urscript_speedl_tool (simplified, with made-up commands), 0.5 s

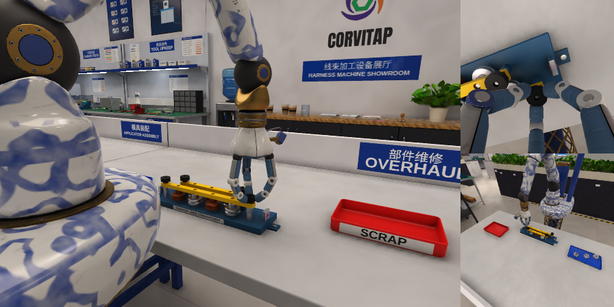R 45 218 556, 0 100 0, 15 0 -99, 18, tips 0 -17 146, 14 8 146, -16 8 146. Base. Camera 1111, 0 22 98, 100 0 0

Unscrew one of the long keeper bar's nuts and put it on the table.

speedl(in_tool([-0.001, 0.000, 0.000, 0.00, 0.00, -2.23]), a=5)
rq_move(249)
set_thumb([0.000, 0.000, 0.000])
set_index([-0.001, 0.002, 0.001])
set_middle([0.000, 0.000, 0.000])
set_base([0.000, 0.000, 0.000])
